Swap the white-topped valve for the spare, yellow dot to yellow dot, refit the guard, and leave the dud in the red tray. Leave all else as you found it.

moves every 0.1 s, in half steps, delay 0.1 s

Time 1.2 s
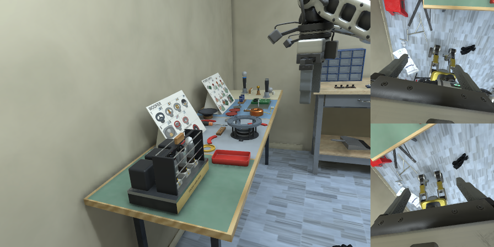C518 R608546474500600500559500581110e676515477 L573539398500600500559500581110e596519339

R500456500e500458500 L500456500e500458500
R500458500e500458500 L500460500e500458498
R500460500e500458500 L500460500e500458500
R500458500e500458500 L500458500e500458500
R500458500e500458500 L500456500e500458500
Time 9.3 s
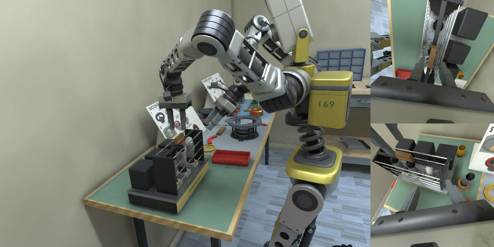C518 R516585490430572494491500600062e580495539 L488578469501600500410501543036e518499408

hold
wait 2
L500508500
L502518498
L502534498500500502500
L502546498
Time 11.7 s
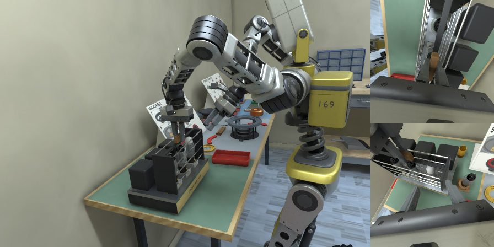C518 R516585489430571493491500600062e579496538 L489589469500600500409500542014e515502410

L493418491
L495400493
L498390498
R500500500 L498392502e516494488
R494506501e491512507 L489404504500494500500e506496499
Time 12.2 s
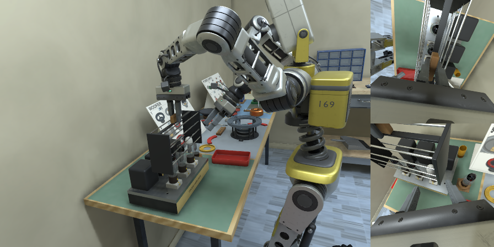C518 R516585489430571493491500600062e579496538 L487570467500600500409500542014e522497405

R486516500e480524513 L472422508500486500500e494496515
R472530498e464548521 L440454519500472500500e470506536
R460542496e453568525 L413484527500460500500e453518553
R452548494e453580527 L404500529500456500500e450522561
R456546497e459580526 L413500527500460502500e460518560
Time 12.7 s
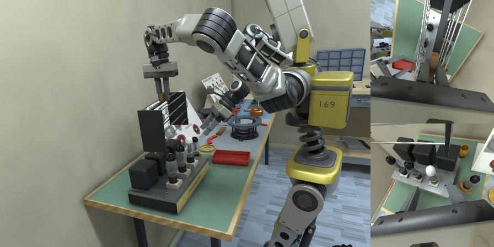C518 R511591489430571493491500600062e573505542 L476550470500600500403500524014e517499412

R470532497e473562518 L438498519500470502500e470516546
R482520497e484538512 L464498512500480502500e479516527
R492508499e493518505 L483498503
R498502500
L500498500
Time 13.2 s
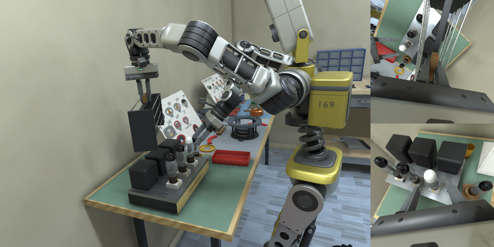C518 R503599488430571493491500600062e566519546 L462551475500600499400500499014e510503422

hold
R500500500
R494506499e495512503
R486512498e491526505
R476522496e487542506
R468530497500500502500e483558505
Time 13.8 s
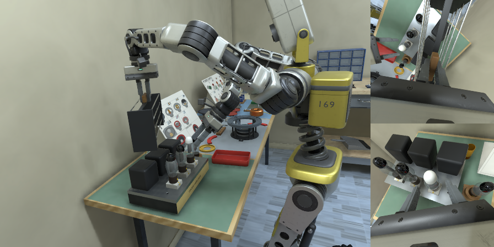C518 R502600488430571493491500600062e565521547 L461551475500600499400500500014e510503422

R470530497e486558510
R476524498e490554511
R484516497e495538507
R490510498e496526501
R494504499e499512504
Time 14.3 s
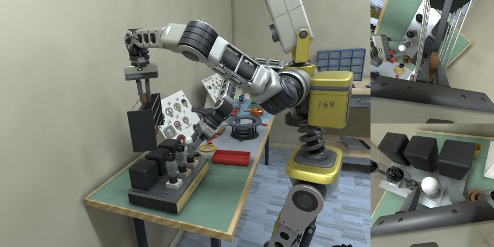C518 R495607487429571493491500600062e562535549 L461551475500600499400500500014e510503422

hold
hold
R502500500500500500460
R502500500500500500460
R500500500500500500460
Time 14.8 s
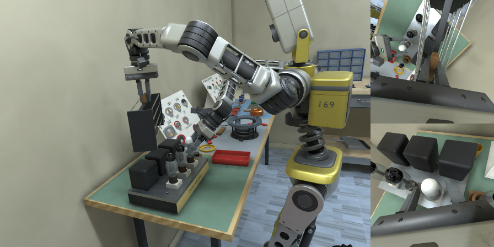C518 R494607487429570493491500600051e562537549 L461551475500600499400500500014e510503422

R500500500500500500490
R500500500500500500490
R500500500500500500490
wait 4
R500490500
R500480500
R500466500
R500454500
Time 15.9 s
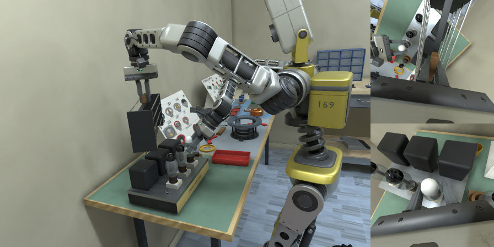C518 R494606487430571493491500600043e562536549 L461551475500600499400500500014e510503422

R502454500
R504456503500502498500
R515466508499512496500
R527482519500528490500
R542502529499546484500
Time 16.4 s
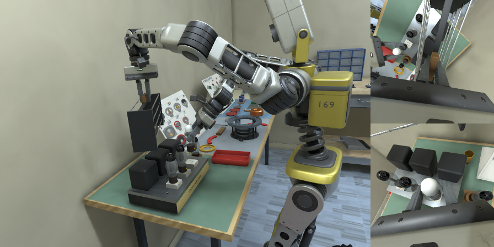C518 R495595488430571496494500600043e564529550 L461551475500600499400500500014e510503422

R553516537497558479500
R555522539495562479500
R549522538493562479500
R541520537489564480500
R535520534487564482500
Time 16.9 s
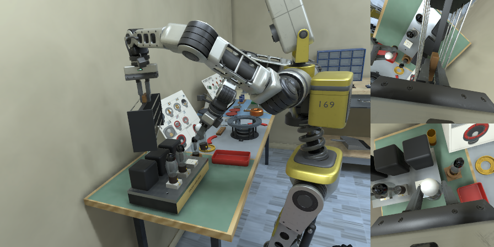C518 R509599498452584526548501588043e563528547 L461551475500600499400500500014e510503422

R528520529486562484500
R518518525486560484500
R511516522482560487500
R505514519480560489500
R504514515481558491500
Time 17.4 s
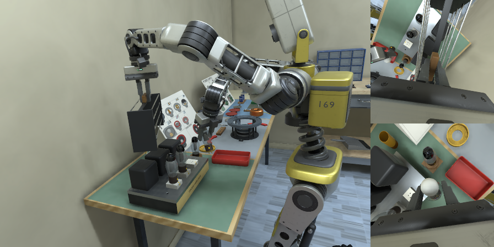C518 R514604505482593532588501547043e561534547 L461551475500600499400500500014e510503422

R503512509481554493500
R501512504480554497500
R500510502478556500500
R500510498480556501500
R503508496482550501500
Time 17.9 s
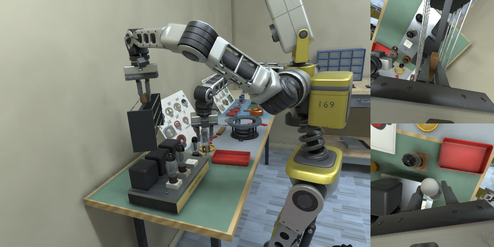C518 R514607507500599517600501496043e562540550 L461551475500600499400500500014e510503422

R505508495483542503500
R507506495485538506500
R513506492485544508500
R518508489480554509500
R524510490480560511500
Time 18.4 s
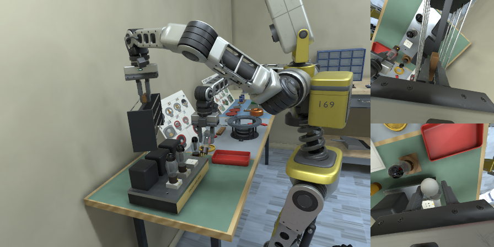C518 R516609505499600502590501456043e564544557 L461551475500600499400500500014e510503422

R530510491479562515500
R535510493481562517500
R539512496485562520500
R540514500487562520500
R542514505488562522500
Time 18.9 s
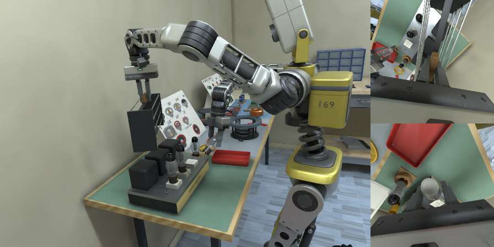C518 R525612504481598490552502414043e571546570 L461551475500600499400500500014e510503422

R543516513490564523500
R544518519494564523500
R544520529498564526500
R545522537500562526500
R540522541502562527500
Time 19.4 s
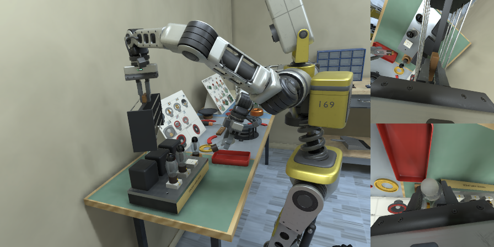C518 R537617509456590503497501400043e575550576 L461551475500600499400500500014e510503422

R534520542506562525500
R530516539509558522500e483536469
R529514535509552520500e475512466
R522512528506538515500e479500468
R513508518505522509500e487498482
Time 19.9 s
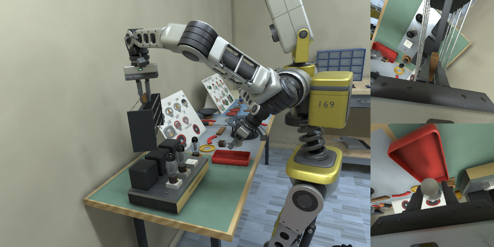C518 R545622519447578533448501414043e573559571 L461551475500600499400500500014e510503422

R507504509502510502500e495500491
R502500502500504500500e497498493
hold
hold
R502510500
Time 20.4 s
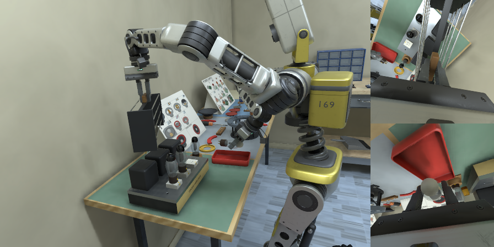C518 R546622521448577537442500419043e571558569 L461551475500600499400500500014e510503422

R504524501e494498489
R506542501e489498482
R506552501e493514483
R504550499e498526488
R502540498e501524494
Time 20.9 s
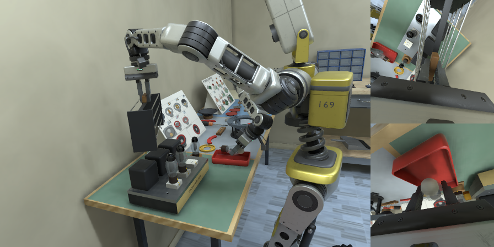C518 R547632521448577537442500418043e570560566 L461551475500600499400500500014e510503422

R502528500e501516494
R502520500500500500512
R500510500
hold
hold
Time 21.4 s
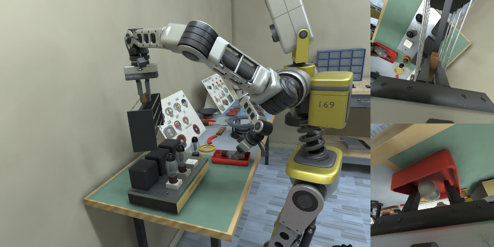C518 R548638521448577537442500419055e570564565 L461551475500600499400500500014e510503422

hold
hold
hold
R502486498
R504470499500500500503
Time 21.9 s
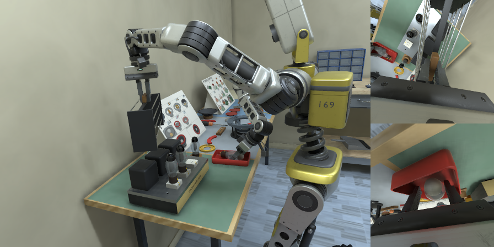C518 R548637521448577537442500419055e570564565 L461551475500600499400500500014e510503422

R505442497
R503418496500504500500
R485408504495516493500e503448519
R464414512488530486504e507440521
R445442514481542481500e507460517
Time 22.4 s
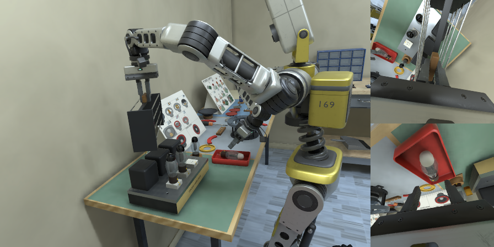C518 R547621521451578538438500421058e570555568 L461551475500600499400500500014e510503422

R438478508475550478500e503496505
R441514499469554479500e500524498
R453536492467552481500e499542492
R466532495468546485500
R475514504469540489503
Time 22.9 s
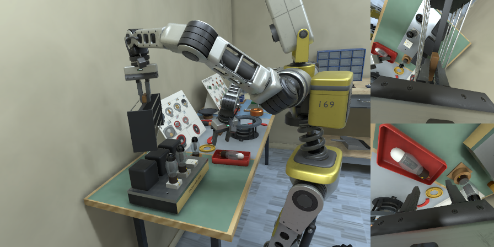C518 R533617522484593532410500456062e571555569 L461551475500600499400500500014e510503422

R479490515467538493500
R476468526463540492500
R466450535458542495500
R455440539454542499500
R442450533451542502500
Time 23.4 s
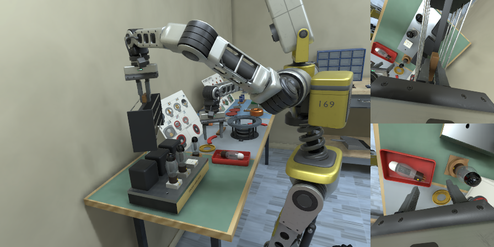C518 R524611527500600498400500496065e577559576 L461551475500600499400500500014e510503422

R431468526451542504500
R431490511454540507500
R439506502462534510500
R456512499472524510500
R472508498483516507500
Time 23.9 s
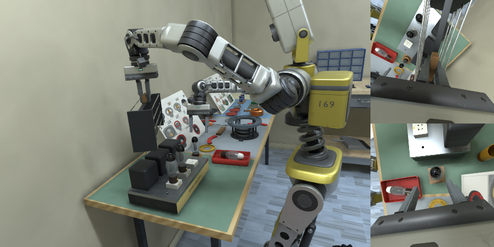C518 R508607531488591460405500531065e581564579 L461551475500600499400500500014e510503422

R486504498
hold
R500500500500500500500
hold
R500502500
R499510494
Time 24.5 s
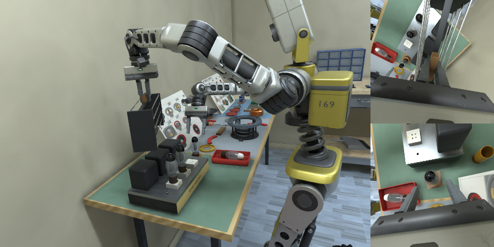C518 R505607531484588456406500535065e582567579 L461551475500600499400500500014e510503422

R498520486
R494540477
R491556470
R493556468500500502500
R494542475
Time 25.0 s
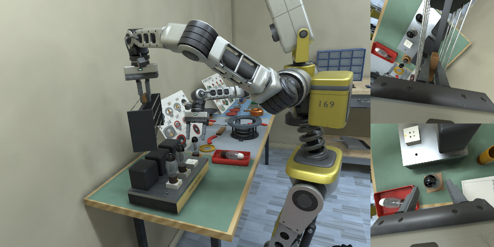C518 R504615527484588456406501535065e580571576 L461551475500600499400500500014e510503422

R497528483
R497518491
R498508498
R500502500
hold
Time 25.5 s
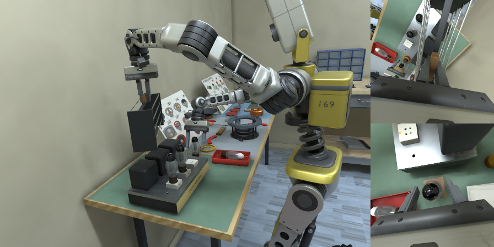C518 R502623523483588456406500535065e579574573 L461551475500600499400500500014e510503422

R500500500500502500460
R500500500500502500460
R500500500500500500460
R500500500500500500460
R500500500500500500490
R500500500500500500490
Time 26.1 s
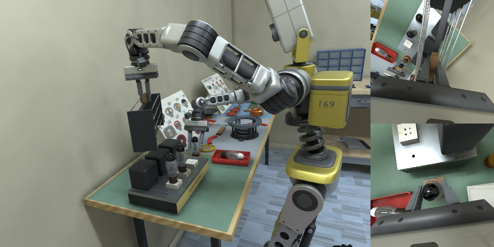C518 R502623523483588456407500536043e579574573 L461551475500600499400500500014e510503422

R500500500500500500490
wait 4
R500488500
R500472500
R500450500
R501436496
R496430471
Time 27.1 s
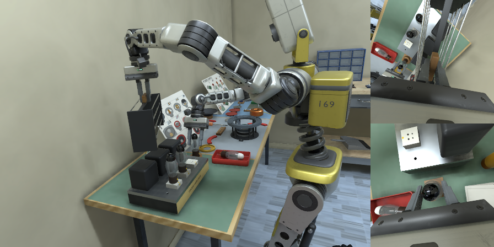C518 R502619523483588456407500536043e579572574 L461551475500600499400500500014e510503422

R491430444500502498500
R485438415500504498500
R480450398500504500500
R481458392500504500500
R480460396500506500500
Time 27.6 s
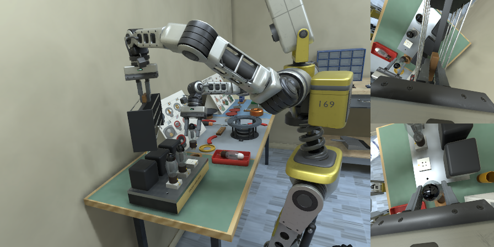C518 R499601506483588457408500538043e571563566 L461551475500600499400500500014e510503422

R484478412
R488500435500502502500
R493518467
R500528490
R500526500
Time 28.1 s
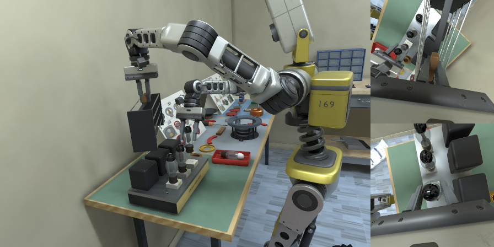C518 R496597486481588457409500541043e563560553 L461551475500600499400500500014e510503422

R500520500
hold
hold
hold
hold
R502506500500502500500
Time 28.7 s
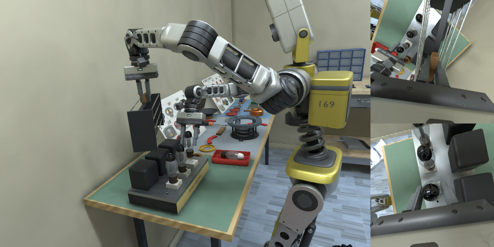C518 R496602486481588457409500541043e564562552 L461551475500600499400500500014e510503422

R502512498
R502516498498502502500
R500516500
R502516500
R500514500
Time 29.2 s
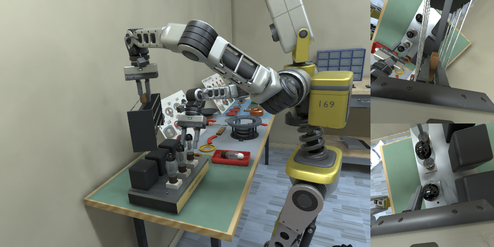C518 R496605486480588457409500542043e564564553 L461551475500600499400500500014e510503422

R500512500
hold
hold
hold
R500508500
R500514500
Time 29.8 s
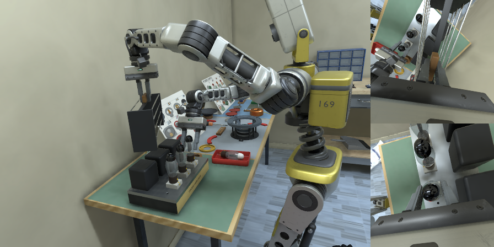C518 R496606486480588456409500542043e565565553 L461551475500600499400500500014e510503422

R500520500
R500526500
R502530502
R502534502
hold
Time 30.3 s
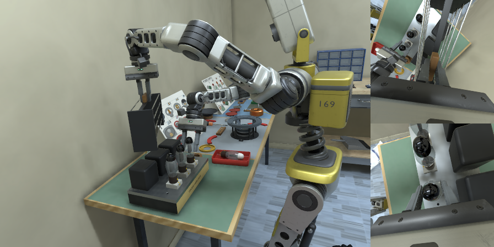C518 R496608485479587456409499542043e565566553 L462551475500600499400500500014e510503422

R502526502505500497500
R502520502
R502512502
R502506500
R502498500
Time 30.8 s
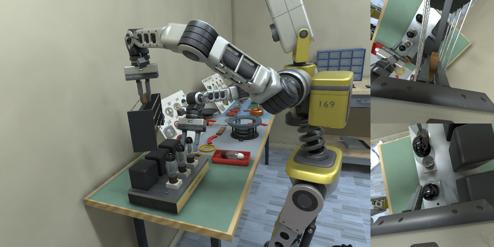C518 R496608485479587456409500542043e565566553 L461551475500600499400500500014e510503422

hold
hold
hold
R502498500500500500515
hold
hold
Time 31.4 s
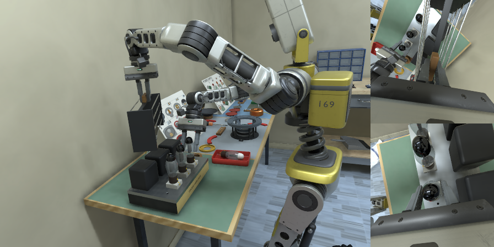C518 R496608485480588457409500542043e565565553 L461551475500600499400500500014e510503422

hold
R501494504
R505482509
R508462515
R511436520
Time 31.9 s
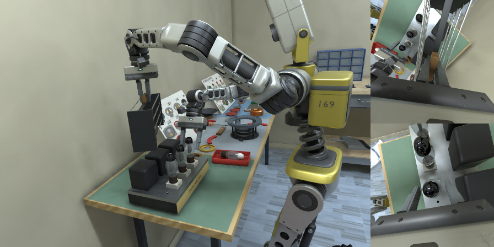C518 R497605487480588457409500542058e565565554 L461551475500600499400500500014e510503422

R514428529
R515440535
R524462552 L508498499500502500500
R536484577500500498500 L519498497500508500500
R544496594 L542496492500518500500
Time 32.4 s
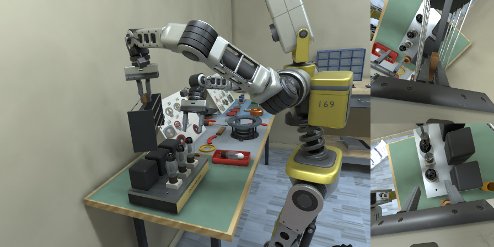C518 R502591497480588457409500542058e567558562 L462551474500600499400500501014e510503421

R544500592 L569496487500530500500
R535500574 L590498480500540500500
R525500548 L601498478500546498500
R514502527 L588516480500540498500
L559548487500526498500
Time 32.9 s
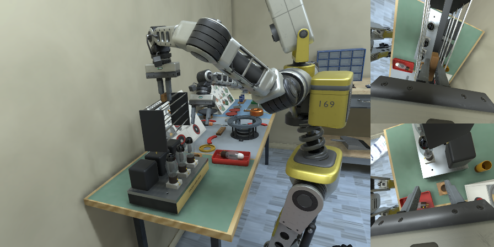C518 R510591516480588457409500542058e579560578 L480551471499600499404500529014e515503408

R500500502500500500500 L529580495500512498500e490536476
L511600498e480540487
L502600498e481534495
L502586500e484524499
L502566500e488518502
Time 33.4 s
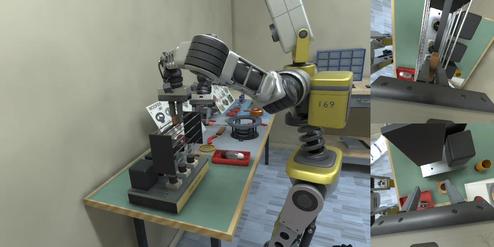C518 R511591517480588457409500542058e580560579 L489574469500600500409500541014e513511402

L500544500e491512503
L500528500e493510503
R500500500 L500520500
L500514500
L500506500
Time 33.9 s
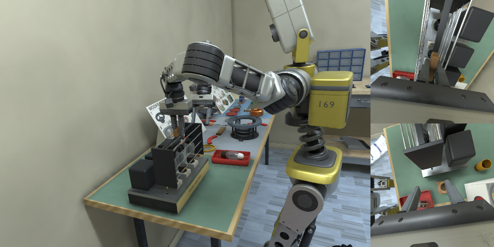C518 R511591517480588457409500542058e580560579 L489584469500600500409500541014e511515402

hold
hold
L500506498500502502500
L500516498
L502522498
L500520500
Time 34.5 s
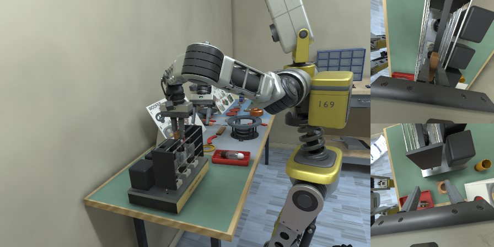C518 R511591517480588457409500542058e580560579 L489586469499600500409499541014e510516402

L500518500
L500514500
L500508500
hold
hold
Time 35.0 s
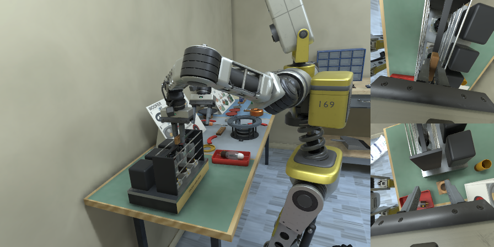C518 R511591517480588457409500542058e580560579 L489591469499600500409500541014e509517403

L500498500
hold
hold
hold
L500500500500500500522
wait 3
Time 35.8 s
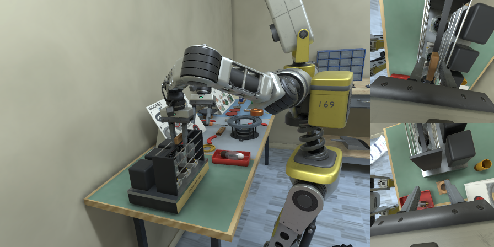C518 R511591517480588457409500542058e580560579 L489591469499600500409500541036e509517403

L500496500
L502486500
L502468500
L502442500
L511424496
L533418485
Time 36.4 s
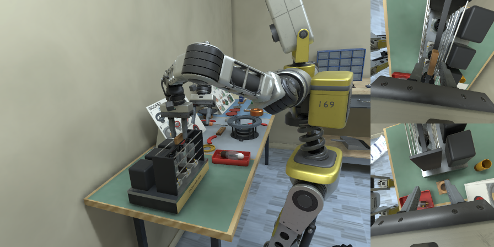C518 R511591517480588457409500542058e580560579 L489584469499600500409500541036e511515402

L555426474
L564438470
L557452473498502500500e521510467
L542470480
L524484488
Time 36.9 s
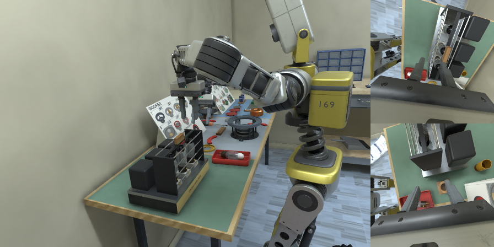C518 R511591517480588457409500542058e580560579 L502566463499600500409499542036e518514393

hold
hold
hold
L500500500
hold
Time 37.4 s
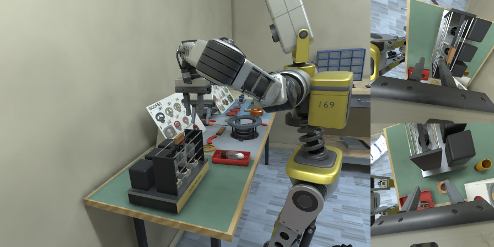C518 R511591517480588457409500542058e580560579 L505564462499600499409500542036e519515392

hold
hold
hold
hold
hold
